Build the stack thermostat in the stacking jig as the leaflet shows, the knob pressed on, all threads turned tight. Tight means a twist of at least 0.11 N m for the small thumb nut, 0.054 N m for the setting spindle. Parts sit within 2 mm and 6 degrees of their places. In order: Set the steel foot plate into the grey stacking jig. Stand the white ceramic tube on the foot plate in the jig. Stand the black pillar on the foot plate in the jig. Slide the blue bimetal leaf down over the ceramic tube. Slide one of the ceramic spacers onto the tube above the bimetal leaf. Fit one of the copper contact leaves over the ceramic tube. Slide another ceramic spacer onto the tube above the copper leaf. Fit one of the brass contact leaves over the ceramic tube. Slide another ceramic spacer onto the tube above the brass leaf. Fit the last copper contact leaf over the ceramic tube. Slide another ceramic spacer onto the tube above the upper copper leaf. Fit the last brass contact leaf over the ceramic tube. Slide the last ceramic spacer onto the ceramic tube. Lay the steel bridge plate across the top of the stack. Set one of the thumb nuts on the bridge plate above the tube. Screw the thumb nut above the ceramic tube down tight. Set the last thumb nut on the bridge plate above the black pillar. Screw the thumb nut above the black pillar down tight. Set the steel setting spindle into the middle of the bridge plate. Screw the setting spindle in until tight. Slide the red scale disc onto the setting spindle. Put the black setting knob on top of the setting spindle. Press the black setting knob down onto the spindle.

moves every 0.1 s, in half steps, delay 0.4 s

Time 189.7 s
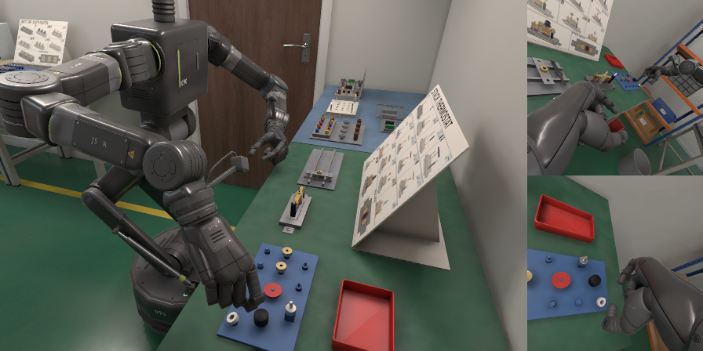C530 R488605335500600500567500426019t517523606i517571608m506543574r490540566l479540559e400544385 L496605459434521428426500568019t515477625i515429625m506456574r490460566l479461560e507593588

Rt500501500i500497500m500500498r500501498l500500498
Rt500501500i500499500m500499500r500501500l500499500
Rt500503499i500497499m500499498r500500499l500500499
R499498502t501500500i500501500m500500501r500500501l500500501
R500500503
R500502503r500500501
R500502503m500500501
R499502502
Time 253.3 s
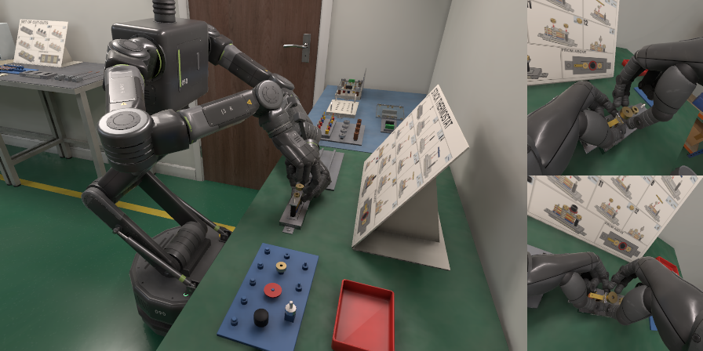C530 R521605421498600500592502461023t515528625i524566625m507566625r490540566l479539560e432562389 L522614421446547430421500561006t515468624i516439625m507456565r490458557l479459552e510582545

R500500500501402498500
R500500500501414498500t500504500i500496500m500496500
R500500503501444498500t500505500i500495500m500495500
R499502504t500505500i500494500m500495500
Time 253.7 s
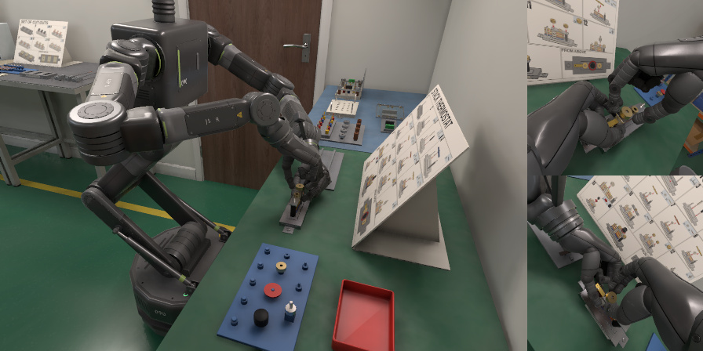C530 R521605421498600500598502521023t515528625i524566625m507566625r490540566l479539560e426558387 L522614421446547430421500561005t515468624i515439625m507456565r490458557l479459552e510582545

R498500503t500500499i500494500m500495500
R498498503500510500500i500494500m500495500
R499498502500540500500t500502500i500498500m499500500
R499500502500572500500t501508499i499498499m499499499l500500499
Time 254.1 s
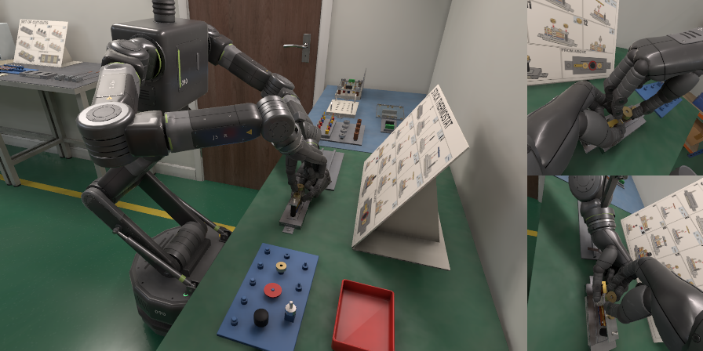C530 R522605420500600500577500564016t515530625i524561626m507561625r490540566l479539560e429559388 L522614421446547430421500561005t515468624i515439625m507456565r490458557l479459552e510582545

R496498502500588500500t502512497i499498498m500498498r500500497l500500497
R499498504498592499500t502510497i499497498l501500497e492518501
R499498504500596500500t502509498i499495498m500495498r500500497 L500498503
R501498506500606500500r500500497l501501497
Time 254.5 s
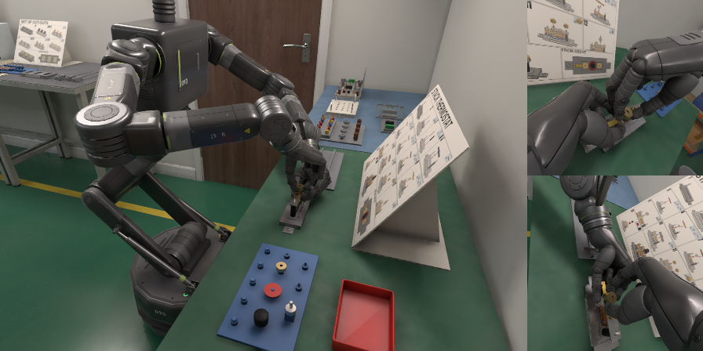C530 R522606420499600500589501545014t514530625i524559626m506559625r490540566l479539560e427559387 L522614421446547430421500561005t515468624i515439625m507456565r490458557l479459552e510582545

R500496503500614500500i499495499
R500496503500616500500r500500497l500500498
R500496503500606500500t502505499i500497499m500497499r500500499l500500499
R499496504497566500500t500501500i500499500m500499500r500500501l500500501
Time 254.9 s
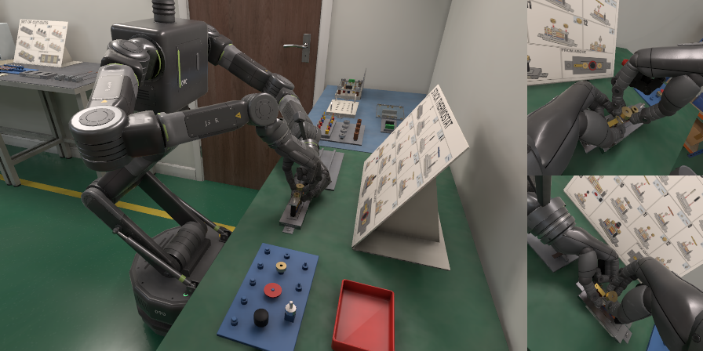C530 R521606420499600501599501484013t514532624i524559625m506560625r490540562l479539556e427562388 L522614421446547430421500562005t515468624i515439625m507456565r490458557l479459552e510582545

R499494504499516502500t500499500i500501500m500501500
R498492503499454502500t500499500i500502500m500501500e466482483
R497492500499412502500t500498499i500503499m500502499e432470468
R497492500500388500500t500497500i500503500e425466468
